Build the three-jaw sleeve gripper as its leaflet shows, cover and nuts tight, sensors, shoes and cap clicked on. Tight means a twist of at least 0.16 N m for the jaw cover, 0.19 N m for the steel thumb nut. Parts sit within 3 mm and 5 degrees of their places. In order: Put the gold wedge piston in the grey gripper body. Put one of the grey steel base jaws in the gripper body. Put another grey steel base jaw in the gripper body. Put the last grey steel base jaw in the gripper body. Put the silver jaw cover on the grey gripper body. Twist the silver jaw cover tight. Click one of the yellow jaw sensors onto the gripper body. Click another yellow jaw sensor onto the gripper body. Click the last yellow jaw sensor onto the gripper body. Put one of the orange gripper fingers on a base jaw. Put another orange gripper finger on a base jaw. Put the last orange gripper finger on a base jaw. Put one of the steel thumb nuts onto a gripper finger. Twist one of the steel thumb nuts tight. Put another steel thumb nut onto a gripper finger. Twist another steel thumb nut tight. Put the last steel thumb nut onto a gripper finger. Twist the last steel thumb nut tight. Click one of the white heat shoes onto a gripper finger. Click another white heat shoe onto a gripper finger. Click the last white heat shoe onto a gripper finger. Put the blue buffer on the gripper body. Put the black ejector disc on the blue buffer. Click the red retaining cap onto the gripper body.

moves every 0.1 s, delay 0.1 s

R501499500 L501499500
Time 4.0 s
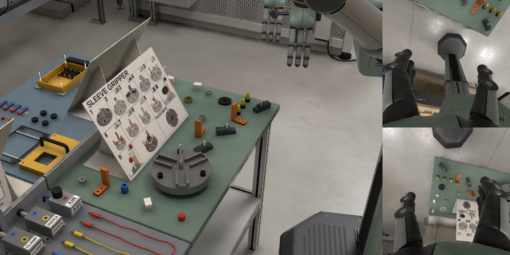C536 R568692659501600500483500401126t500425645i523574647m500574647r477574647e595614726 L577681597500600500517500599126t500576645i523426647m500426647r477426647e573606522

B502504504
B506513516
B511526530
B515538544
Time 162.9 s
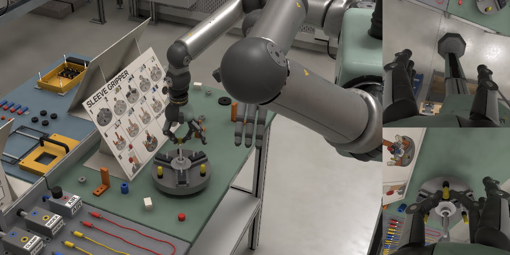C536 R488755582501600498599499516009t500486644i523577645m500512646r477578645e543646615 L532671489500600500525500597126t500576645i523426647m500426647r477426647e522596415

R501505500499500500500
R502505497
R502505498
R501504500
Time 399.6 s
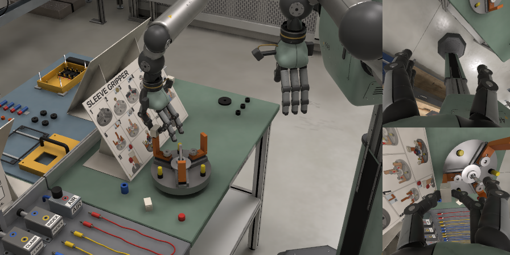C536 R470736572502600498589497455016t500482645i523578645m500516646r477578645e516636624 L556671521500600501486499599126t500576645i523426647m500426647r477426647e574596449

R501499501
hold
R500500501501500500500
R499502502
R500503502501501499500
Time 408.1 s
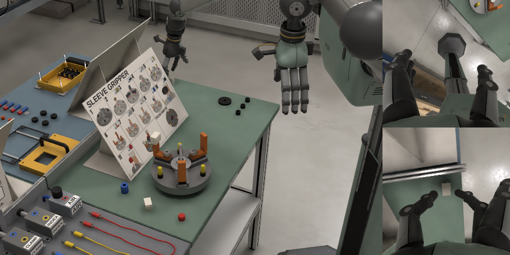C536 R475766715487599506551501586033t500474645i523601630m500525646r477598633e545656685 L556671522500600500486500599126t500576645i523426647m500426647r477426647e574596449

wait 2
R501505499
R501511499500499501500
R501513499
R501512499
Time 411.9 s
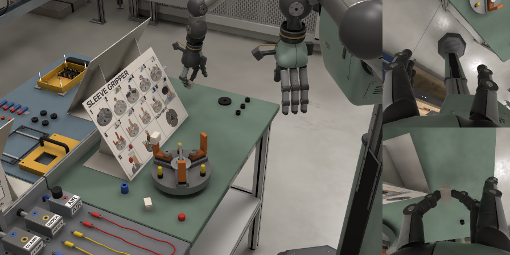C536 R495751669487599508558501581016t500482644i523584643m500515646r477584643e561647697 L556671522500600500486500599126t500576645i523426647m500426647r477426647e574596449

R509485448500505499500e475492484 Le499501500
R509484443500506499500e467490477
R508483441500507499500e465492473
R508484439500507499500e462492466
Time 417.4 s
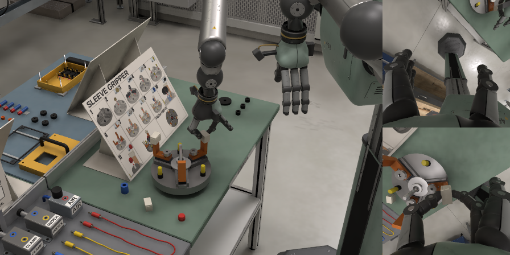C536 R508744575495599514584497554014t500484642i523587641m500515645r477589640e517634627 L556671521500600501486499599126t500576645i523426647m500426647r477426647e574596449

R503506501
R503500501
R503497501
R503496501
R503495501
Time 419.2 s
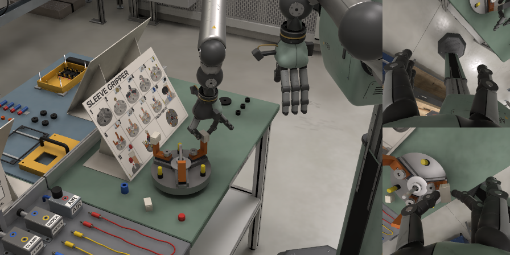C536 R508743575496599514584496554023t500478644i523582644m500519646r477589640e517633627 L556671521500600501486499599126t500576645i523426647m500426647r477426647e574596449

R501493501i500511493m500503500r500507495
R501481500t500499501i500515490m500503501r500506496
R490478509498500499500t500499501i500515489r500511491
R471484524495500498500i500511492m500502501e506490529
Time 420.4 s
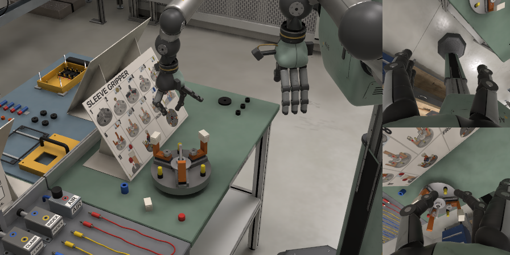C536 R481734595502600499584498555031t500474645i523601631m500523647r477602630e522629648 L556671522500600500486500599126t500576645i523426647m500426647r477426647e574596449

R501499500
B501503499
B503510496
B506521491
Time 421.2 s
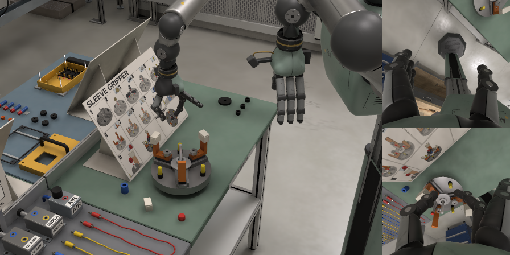C536 R480734586502600499586499551031t500474645i523601631m500523647r477602630e523629638 L551671509500600500491500600126t500576645i523426647m500426647r477426647e568596437

B519559476
B520562475
B520561475
B519560476
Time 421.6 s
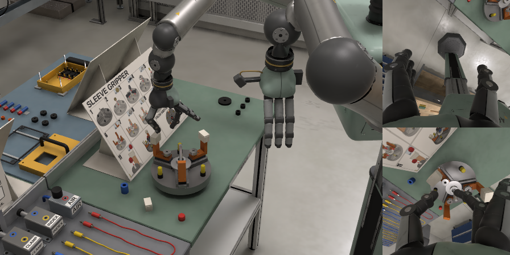C536 R477734571502600499589499545031t500474645i523601631m500523647r477602630e524629619 L543671489500600501497499600126t500576645i523426647m500426647r477426647e554596416

R501499500 B518556477
B516549480
B513541484
B510532487
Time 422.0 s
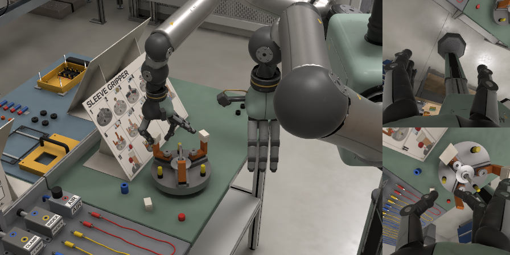C536 R473734554502600499592499538031t500474645i523601631m500523647r477602630e523629601 L533671468500600501504499600126t500576645i523426647m500426647r477426647e539596396

B507522491
B503511496
hold
hold
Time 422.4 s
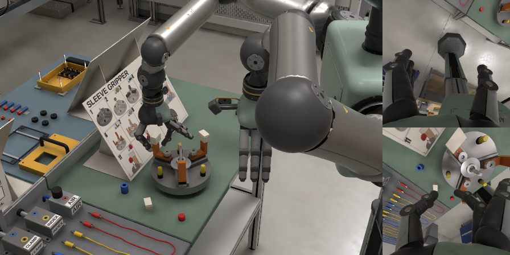C536 R471734549502600499593499536031t500474645i523601631m500523647r477602630e522629594 L529671462500600501507499600126t500576645i523426647m500426647r477426647e533596388

hold
hold
hold
hold
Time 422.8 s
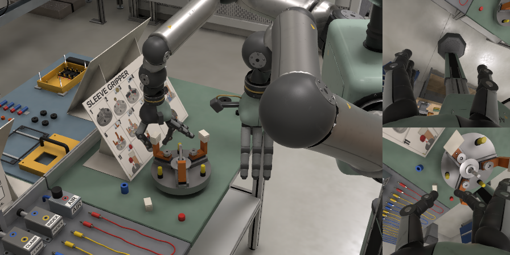C536 R472734550501600499593499536031t500474645i523601631m500523647r477602630e522629593 L530671463500600500507500600126t500576645i523426647m500426647r477426647e533596388

hold
hold
hold
R501494498500510500500
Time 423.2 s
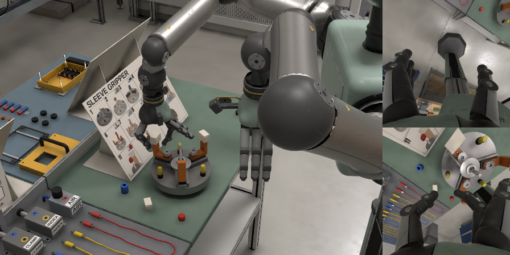C536 R472734550502600499593499536031t500474645i523601631m500523647r477602630e522629593 L530671463500600500507500600126t500576645i523426647m500426647r477426647e533596388

R499491495500522500500
R498493492500532500500
R498498490501539500500t500499500m500502500
R499502490501541500500
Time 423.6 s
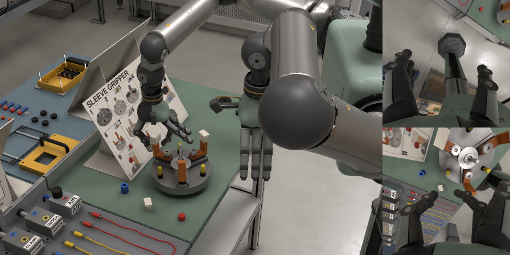C536 R471731548501600499600499508031t500474645i523601631m500523647r477602630e522630593 L530671463500600500507500600126t500576645i523426647m500426647r477426647e533596388

R499504490500542500500
R498506491500543501500e494510492
R497509490500543501500e493504488
R498513491500543500500e493507488
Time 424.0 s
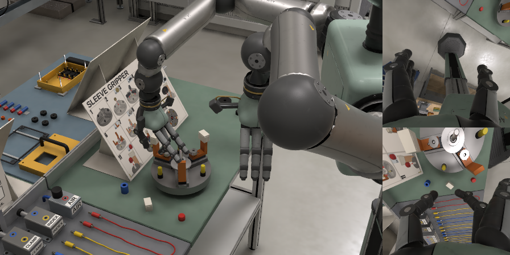C536 R469734544501600499580499440034t500474645i523601631m500525647r477602630e520635591 L530671463500600500507500600126t500576645i523426647m500426647r477426647e533596388

R498516491500543500500e493514489
R498517490500543500500
R497516490500542500500
R498517491501543500500e493514487
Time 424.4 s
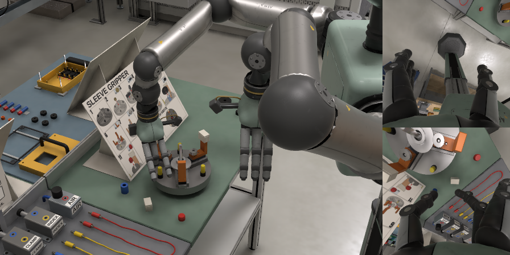C536 R468740540501600499535498407034t500474645i523601631m500525647r477602630e517640586 L530671463500600500507500600126t500576645i523426647m500426647r477426647e533596388

R498517491501543501500e493511488
R498516491500542501500e494515490
R498517491500543501500e496521490
R498518491500543500500e496521488
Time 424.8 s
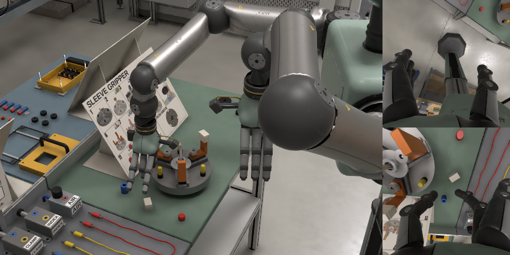C536 R466748535501600499464500407034t500474645i523601631m500525647r477602630e515646582 L530671463500600500507500600126t500576645i523426647m500426647r477426647e533596388

R498519491500542500500
R498520490500542501500
R499522491500541501500
R499523493500534501500
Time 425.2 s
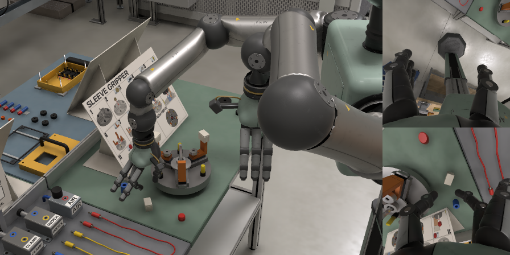C536 R465757531502600499415501447034t500474645i523601631m500525647r477602630e514656577 L530671463500600500507500600126t500576645i523426647m500426647r477426647e533596388

R499521495500523500500
R500515498500512500500
R501509499
hold
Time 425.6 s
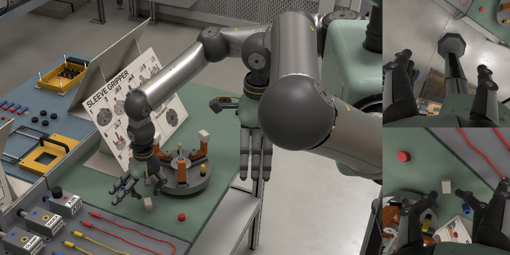C536 R464765529502600499403502474034t500474645i523601631m500525647r477602630e514664573 L530671463500600500507500600126t500576645i523426647m500426647r477426647e533596388

R502501501
hold
hold
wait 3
R502504500500501501500
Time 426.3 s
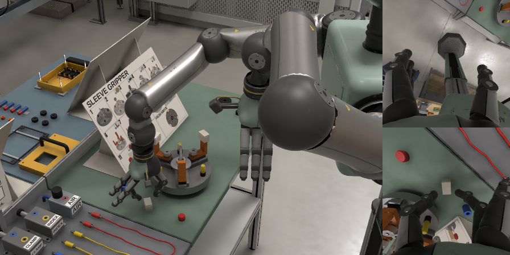C536 R464767529502600499403501474034t500474645i523601631m500525647r477602630e514665573 L530671463500600500507499600126t500576645i523426647m500426647r477426647e533596388

R502510500499501502500
R502513500
R501512501
R501509500
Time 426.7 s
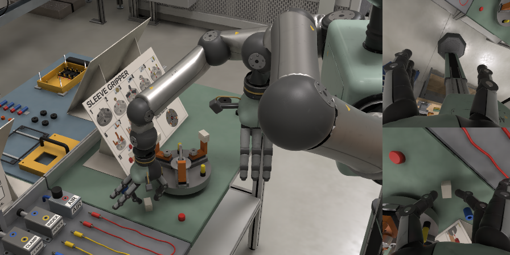C536 R464771529500600498403500475034t500474645i523601631m500525647r477602630e514667573 L530671463500600500507500600126t500576645i523426647m500426647r477426647e533596388

R501506500t500501500i500502498m500498500
R501503500t500505500m500494500
R502501500500501500500t500508500m500491500
R502500500t500510500m500495500
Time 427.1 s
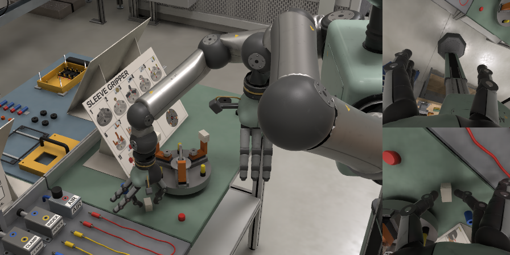C536 R464774529500600498403500475029t500476645i523600631m500522647r477602630e515669572 L530671462500600501507499600126t500576645i523426647m500426647r477426647e533596388

R501499500500499501500t500504500m500494500
R501499500t500504500m500495500
Rt500502499m500495498
Rt500507497i500500499m500488495r500498502
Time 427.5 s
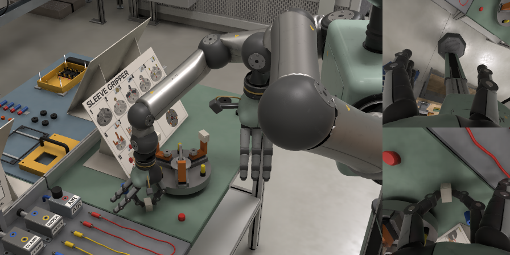C536 R464774529500600498403499475018t500481645i523600632m500517647r477602630e515669573 L530671463500600500507500600126t500576645i523426647m500426647r477426647e533596388

Rt500512496i500497503m500482492r500494505
Rt500512495i500494505m500482492r500492506
Rt500513495i500494504m500481492r500493506
Ri500494504r500494505
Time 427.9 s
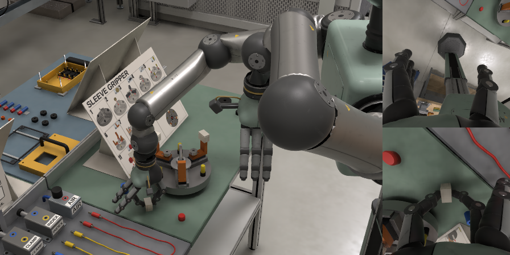C536 R464774529500600498403499475016t500483644i523595635m500516646r477596635e515669573 L530671463500600500507499600126t500576645i523426647m500426647r477426647e533596388

Ri500495503r500493504
Ri500493504
hold
Ri500493504r500502499
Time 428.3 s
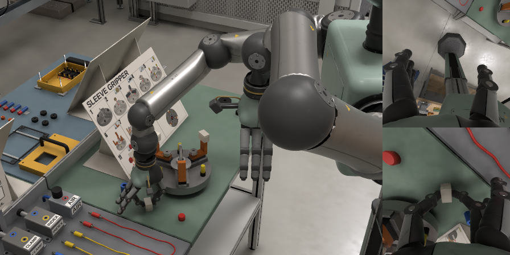C536 R464774529500600498403499475016t500483644i523587640m500516646r477586642e515669573 L530671463500600500507499600126t500576645i523426647m500426647r477426647e533596388

Ri500494503
R501495500
R502489501500499500500i500496502e498490501
R506473503500492500500i500496502
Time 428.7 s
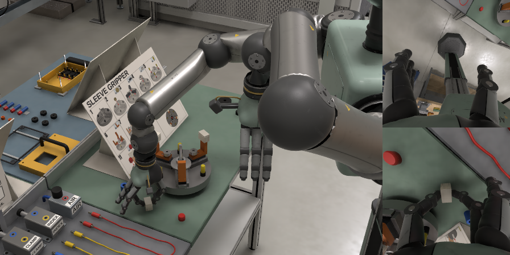C536 R464773529500600498403499475016t500483644i523581644m500516646r477588641e515669573 L530671463500600500507499600126t500576645i523426647m500426647r477426647e533596388

R511457505500485500500
R515449506500480499500
R517450507501477499500e503462518
R519450508501473500500e503451516 Le499500501
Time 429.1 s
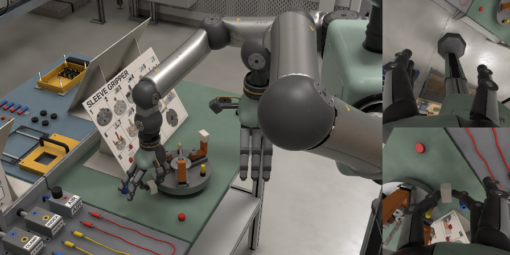C536 R469755531500600498412499453016t500483644i523578645m500516646r477589640e515658581 L530671463500600501507499600126t500576645i523426647m500426647r477426647e533596388

R522451509501469499500e506449514
R525453510500464498500e510454515
R527457512500460498500e514455516
R528476513500459499500e513470514
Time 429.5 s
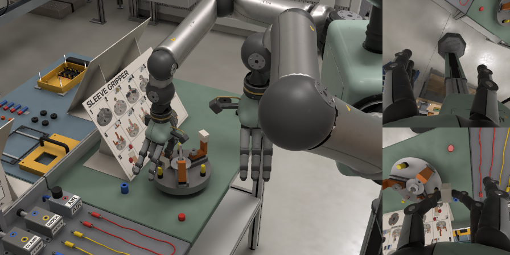C536 R478734535500600499446499416016t500483644i523578645m500516646r477589640e519637589 L530671462500600501507499600126t500576645i523426647m500426647r477426647e533596388

R529495513500459499500e511486513
R524507511501466499500
R517510507500475499500e504507509
R509510503500487499500
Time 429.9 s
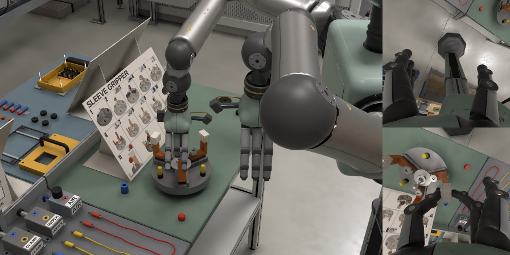C536 R489733540501600499498499400016t500483644i523578645m500516646r477589640e524628596 L530671463500600500507500600126t500576645i523426647m500426647r477426647e533596388

R504509501
hold
hold
hold
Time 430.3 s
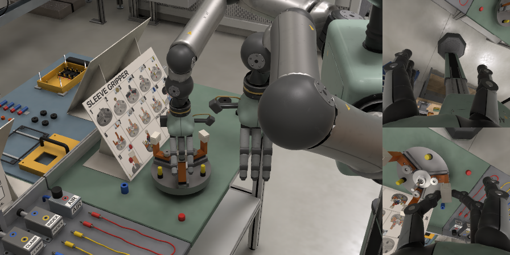C536 R490736541502600499505499400016t500483644i523578645m500516646r477589640e524631597 L530671463500600500507500600126t500576645i523426647m500426647r477426647e533596388

hold
hold
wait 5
R501499499
hold
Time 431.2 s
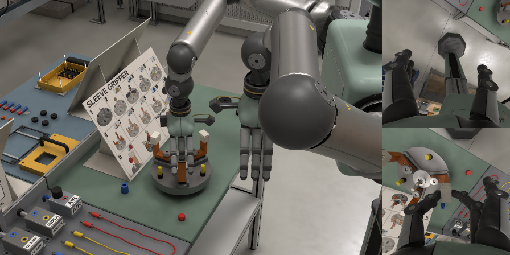C536 R490736541502600499505499400016t500483644i523578645m500516646r477589640e524631597 L530671463500600500507500600126t500576645i523426647m500426647r477426647e533596388

hold
hold
R501502500499500500500
R502504500498499500500
R502504500
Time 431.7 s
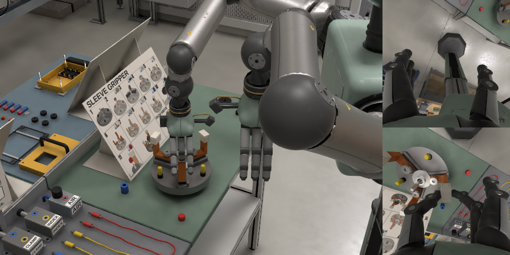C536 R490736540502600499505499400016t500483644i523578645m500516646r477589640e524631597 L530671463500600500507500600126t500576645i523426647m500426647r477426647e533596388

R501503500
R501504500
R501504500
R501503500
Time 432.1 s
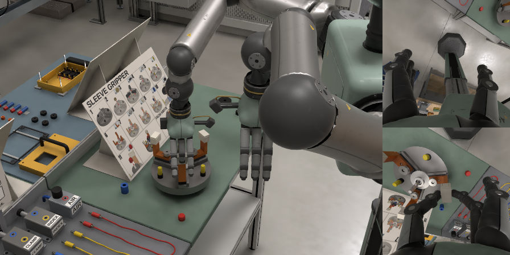C536 R490738541502600497506497400016t500483644i523578645m500516646r477589640e524633598 L530671463500600500507500600126t500576645i523426647m500426647r477426647e533596388

hold
hold
hold
R501502498500499500500t500519492i500502499m500471486r500501499
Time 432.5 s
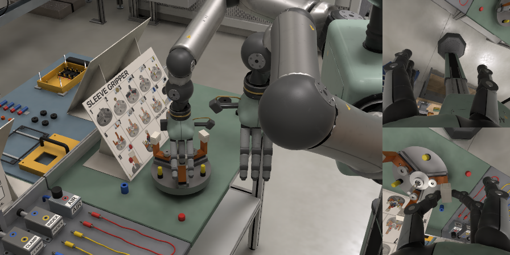C536 R490739541502600497506497400016t500483644i523578645m500516646r477589640e524633598 L530671463500600500507500600126t500576645i523426647m500426647r477426647e533596388

R501506497500498500500t500526487m500462477
R502508498t500527486i500501499m500462476
R501507499m500463477r500502499
R501507499t500526487i500499500m500463478
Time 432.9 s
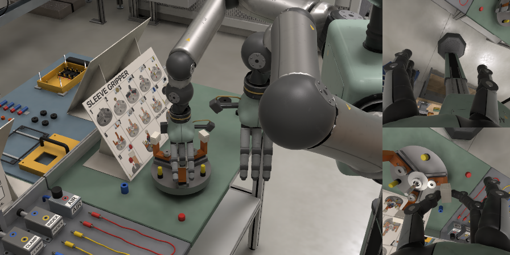C536 R490741540502600498507497400014t500483644i523579645m500515646r477586642e523635597 L530671463500600500507500600126t500576645i523426647m500426647r477426647e533596388

R502508499t500525487
R502509499
R501511499
R501511499t500526487m500461476
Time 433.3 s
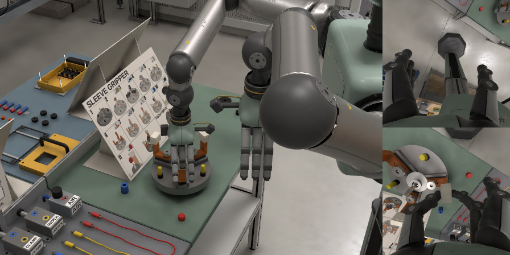C536 R490743540501600497507497400014t500483644i523578645m500515646r477588641e523636597 L530671463500600500507500600126t500576645i523426647m500426647r477426647e533596388

Rt500528485m500459473
Rt500530484m500457471
hold
R502509499
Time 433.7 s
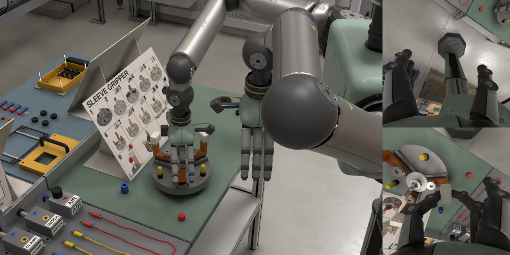C536 R490744540501600498507497400014t500483643i523578645m500515645r477588641e523637596 L530671463500600500507500600126t500576645i523426647m500426647r477426647e533596388

R502505499
R501500499
R501497499
R501495499
hold
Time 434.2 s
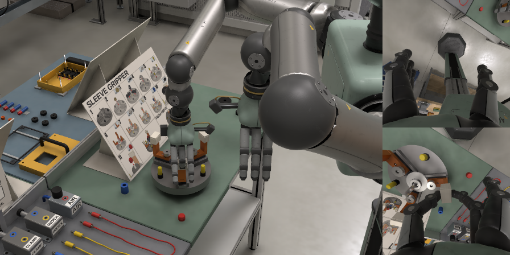C536 R490743540502600498507497400014t500483643i523578645m500515645r477588641e523636597 L529671463500600500507500600126t500576645i523426647m500426647r477426647e533596388

hold
R502496499
hold
hold
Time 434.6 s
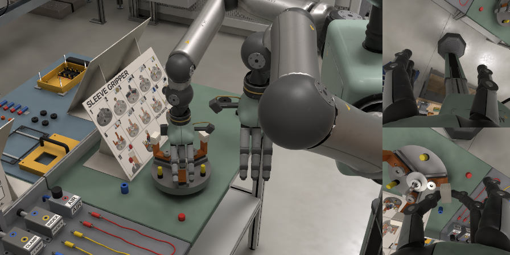C536 R490743540502600497507497400014t500483644i523578645m500515645r477588641e523636597 L530671463500600500507500600126t500576645i523426647m500426647r477426647e533596388

R501499499t500520491m500471485
R501501499t500503499m500495498
Rt500499500m500500501r500501500
R501499500m500500499
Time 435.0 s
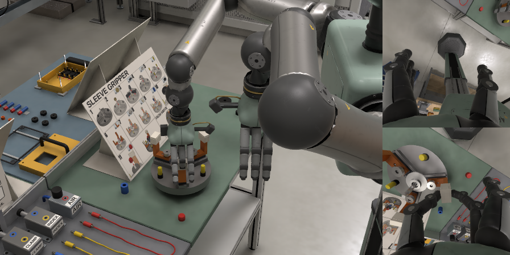C536 R490743540502600497507497400015t500482644i523578645m500515646r477588641e523636597 L530671463500600500507500600126t500576645i523426647m500426647r477426647e533596388

Rt500500499m500500499
Rt500500499m500500499r500501500
Rt500497500m500503500r500499501
R502499500t500494500i500511494m500507500r500506496
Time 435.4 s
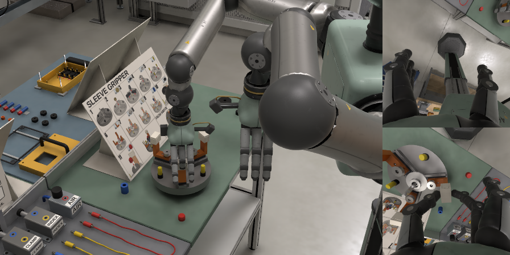C536 R490743540502600497507497400019t500480644i523578645m500517646r477589640e523636597 L530671463500600500507500600126t500576645i523426647m500426647r477426647e533596388

Rt500493501i500517491m500507501r500509493
Rt500496501m500504501
R501493500i500512492r500504497
R501482500i500509493r500504497
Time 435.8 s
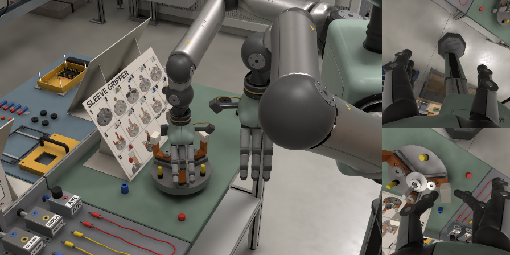C536 R491743540502600497507497400031t500475644i523593637m500524646r477595636e523636597 L530671463500600500507500600126t500576645i523426647m500426647r477426647e533596388

R491475501500495500500i500507494r500504497e501483497
R474475504500488500500r500504496
R460487505500482500500t500498500m500502500r500504496
R454507507501479500500i500503497
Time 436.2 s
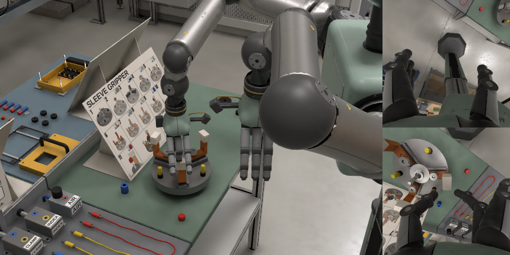C536 R485734541502600497516497401032t500474645i523600631m500524647r477598633e523630596 L530671463500600500507500600126t500576645i523426647m500426647r477426647e533596388

R452521507501478501500m500502500r500505495
R453525507500479502500
R455525508500480502500
R457526508501480502500
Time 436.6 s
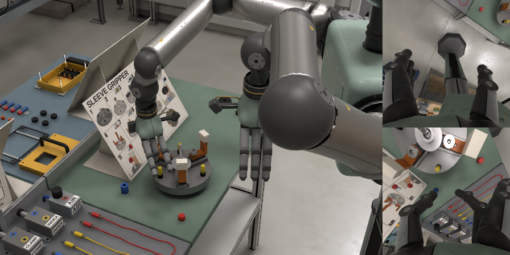C536 R464741543502600498546497411036t500472645i523600631m500526647r477597634e517634584 L529671463500600500507500600126t500576645i523426647m500426647r477426647e533596388

R461528506501481502500e485534461
R467533505501484502500e490544461
R478533503500489502500e493543466
R491529501e497534477
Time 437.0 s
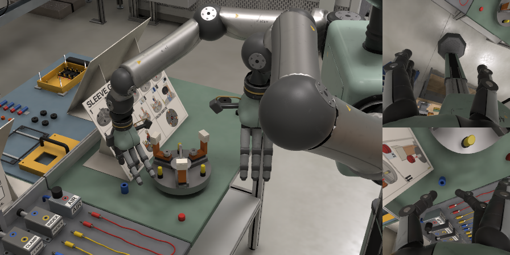C536 R447754546501600498568498427036t500472645i523600631m500526647r477598633e510648568 L530671463500600500507500600126t500576645i523426647m500426647r477426647e533596388

R501522501
R503514501
R502505501
R502502500
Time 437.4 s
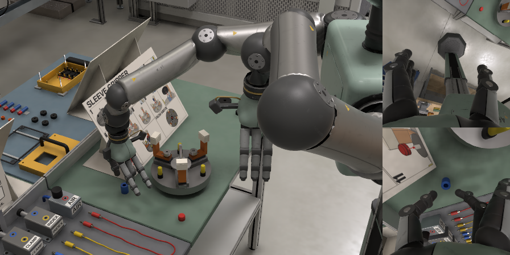C536 R444764547500600498571498430036t500472645i523600631m500526647r477598633e510658562 L530671463500600500507500600126t500576645i523426647m500426647r477426647e533596388

hold
hold
hold
hold
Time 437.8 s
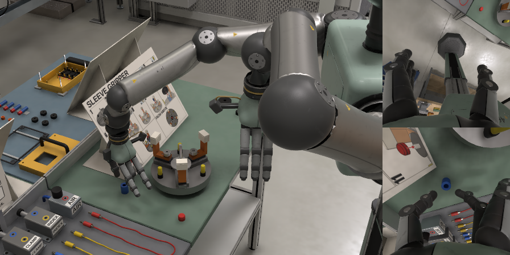C536 R444765547500600498571499430036t500472645i523600631m500526647r477598633e510658562 L530671462500600501507499600126t500576645i523426647m500426647r477426647e533596388

hold
R503499501
hold
R503499501
hold
